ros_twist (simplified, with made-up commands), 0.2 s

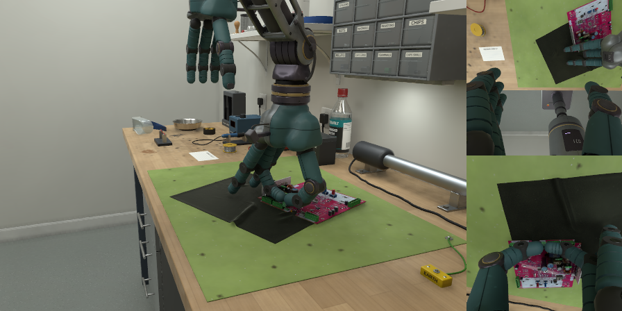R 807 -45 24, -1 2 -100, -34 94 2, 2, tips 0 -17 208, 37 145 222, 0 13 211, -37 145 222. L 720 222 301, 0 0 -100, 0 -100 0, 202, tips 0 120 232, 37 -117 234, 0 -117 234, -37 -117 234. Camera 420 -761 353, 33 91 -26, 94 -34 0

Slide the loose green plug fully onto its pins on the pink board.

right_twist: {linear: {x: 0.006, y: 0.003, z: -0.006}, angular: {x: 0.00, y: 0.00, z: 0.00}}
right_gripper: {position: 0.000}
right_thumb: {thumb_x: 0.000, thumb_y: 0.000, thumb_z: 0.000}
right_index: {index_x: 0.000, index_y: 0.000, index_z: 0.000}
right_middle: {middle_x: 0.000, middle_y: 0.000, middle_z: 0.000}
right_ring: {ring_x: 0.000, ring_y: 0.000, ring_z: 0.000}
left_twist: {linear: {x: 0.000, y: 0.000, z: 0.000}, angular: {x: 0.00, y: 0.00, z: 0.00}}
left_gripper: {position: 0.202}
left_thumb: {thumb_x: 0.000, thumb_y: 0.000, thumb_z: 0.000}
left_index: {index_x: 0.000, index_y: 0.000, index_z: 0.000}
left_middle: {middle_x: 0.000, middle_y: 0.000, middle_z: 0.000}
left_ring: {ring_x: 0.000, ring_y: 0.000, ring_z: 0.000}
